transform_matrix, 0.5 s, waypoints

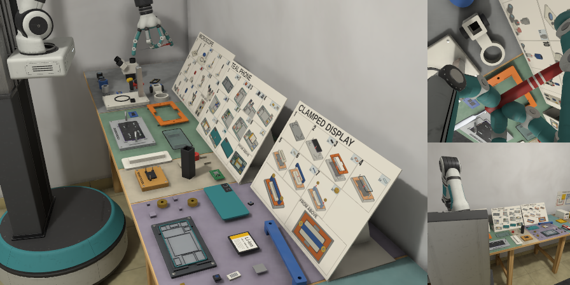R 511 155 224, 16 -16 -97, 29 -94 20, 7, tips 0 -11 131, 90 -29 145, 6 10 132, -7 10 131, -90 -29 145. Base. Camera 463 -1791 747, 14 88 -46, 99 -16 -1
matrix: 0.943 0.294 0.158 0.511 0.318 -0.935 -0.157 0.155 0.102 0.198 -0.975 0.224; gripper: 0.007; thumb: 0.000 -0.011 0.131; index: 0.090 -0.029 0.145; middle: 0.006 0.010 0.132; ring: -0.007 0.010 0.131; little: -0.090 -0.029 0.145
base: 0.000 0.000 0.000

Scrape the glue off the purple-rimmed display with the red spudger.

matrix: 0.843 0.507 0.182 0.493 0.536 -0.761 -0.365 0.013 -0.047 0.405 -0.913 0.223; gripper: 0.000; thumb: 0.000 0.003 0.120; index: 0.089 -0.029 0.145; middle: -0.001 -0.005 0.119; ring: 0.002 -0.003 0.120; little: -0.089 -0.029 0.145
